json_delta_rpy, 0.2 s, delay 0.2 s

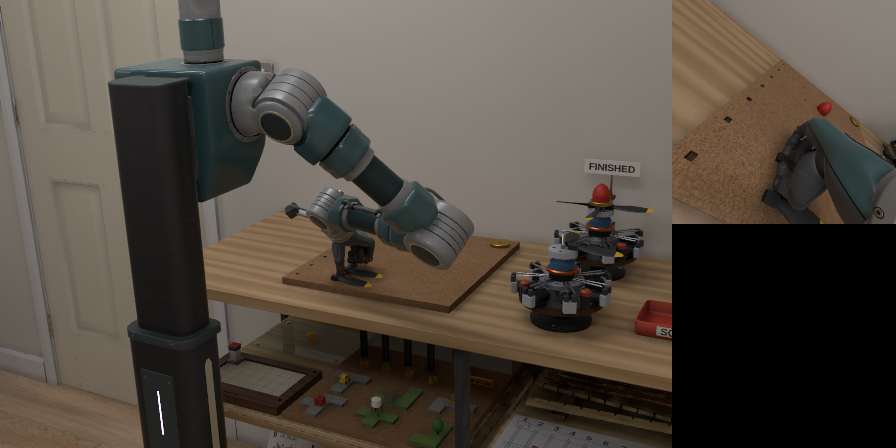R 430 -49 12, 6 5 -100, 100 1 6, 1, tips 18 34 106, 19 57 108, 7 43 64, -9 40 58, -21 40 53. Base. Camera -1105 -952 695, 82 49 -30, 50 -86 -5

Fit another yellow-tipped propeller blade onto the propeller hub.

{"arm": {"position": {"x": -2.3, "y": -19.2, "z": 25.9}, "rotation": {"roll": -0.2, "pitch": 0.4, "yaw": -3.8}, "grip": 0.00}}
